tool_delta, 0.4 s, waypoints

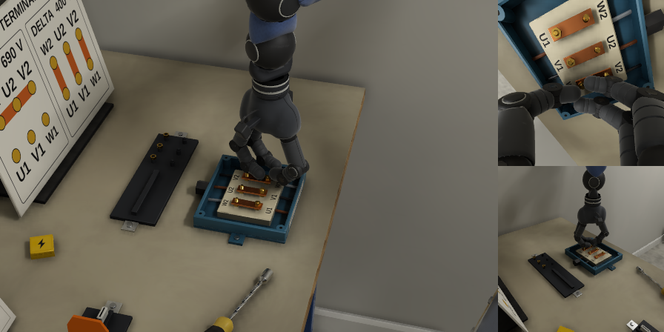R 53 885 1142, 3 100 3, -75 0 66, 0, tips 0 -12 159, 15 13 162, -15 1 156. Base. Camera 1718, 1 60 80, 100 -2 0

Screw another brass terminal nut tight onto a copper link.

R500502498500500489500t500498500i500500500m500502500 B500500500
